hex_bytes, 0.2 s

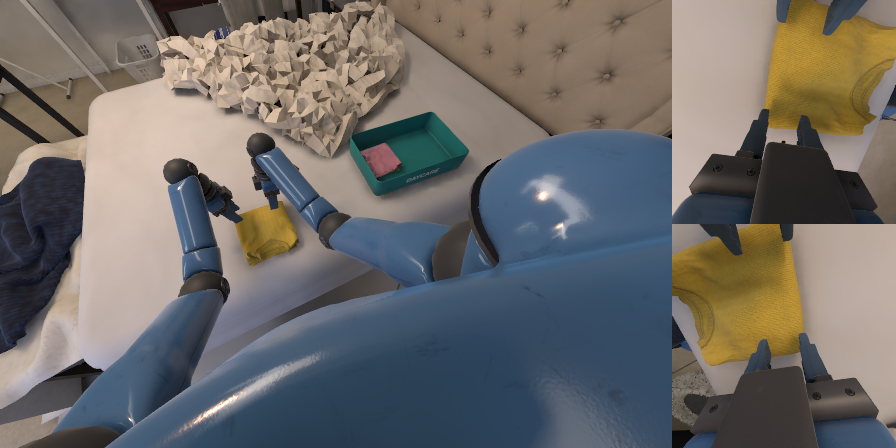R -229 668 455, -9 99 -14, -40 9 91, 42. L -348 669 401, 26 97 2, 43 -9 -90, 42. Base. Camera 740, 0 88 47, 100 0 0

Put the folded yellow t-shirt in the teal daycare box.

81388F82E8EF7878408D57F27578377027C27D98D7800800800
